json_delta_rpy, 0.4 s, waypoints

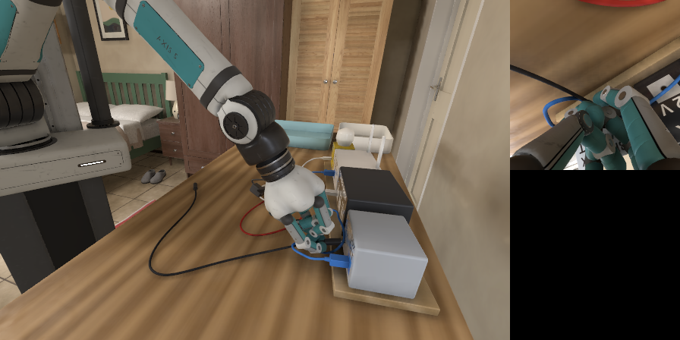R 613 437 872, 39 36 -85, 63 57 53, 25, tips 0 32 89, 8 -1 144, -3 -12 124, 9 -14 107, -8 -1 143. Base. Camera 833 140 1162, -75 52 -40, 57 82 1

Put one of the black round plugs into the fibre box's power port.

{"arm": {"position": {"x": -0.7, "y": 0.8, "z": 5.9}, "rotation": {"roll": 0.1, "pitch": -0.1, "yaw": 0.0}, "grip": 0.20, "thumb": {"thumb_x": 0.0, "thumb_y": -4.2, "thumb_z": 10.4}, "index": {"index_x": -15.1, "index_y": 3.1, "index_z": -10.0}, "middle": {"middle_x": -9.7, "middle_y": -6.0, "middle_z": -15.6}, "ring": {"ring_x": 3.6, "ring_y": -2.8, "ring_z": -12.9}, "little": {"little_x": 16.0, "little_y": 2.6, "little_z": -10.9}}, "base": {"forward": -0.1, "left": 0.2, "turn_left": 0.0}}
